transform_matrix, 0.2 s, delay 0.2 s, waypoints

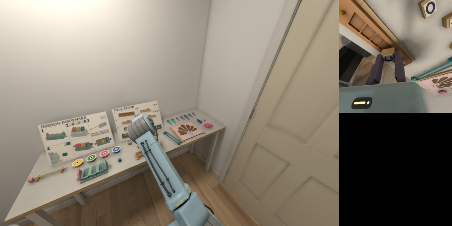R 680 -32 66, 0 -1 -100, 89 -46 0, 26. Camera 19 142 730, 76 -41 -50, -47 -88 0
matrix: 0.457 0.889 -0.004 0.680 0.889 -0.457 -0.006 -0.032 -0.007 -0.001 -1.000 0.066; gripper: 0.026

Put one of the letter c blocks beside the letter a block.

matrix: 0.037 0.999 -0.001 0.668 0.999 -0.037 -0.006 -0.021 -0.006 -0.001 -1.000 0.061; gripper: 0.020
